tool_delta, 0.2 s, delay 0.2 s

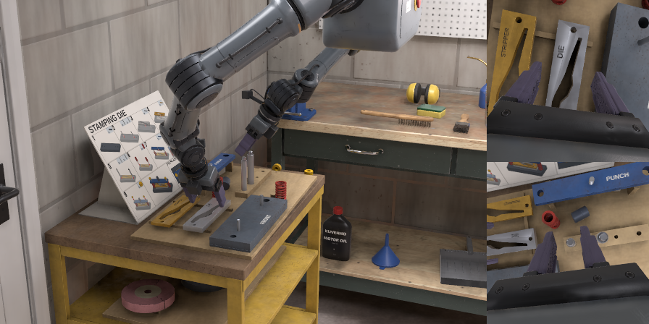R -4 710 2076, -54 82 21, 36 0 93, 38. L -103 796 1902, 20 85 49, 93 -1 -36, 76. Base. Camera 1710, 0 34 94, 100 1 0

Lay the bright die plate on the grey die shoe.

R500500500500500500500 L492500520501501501500 B500500500
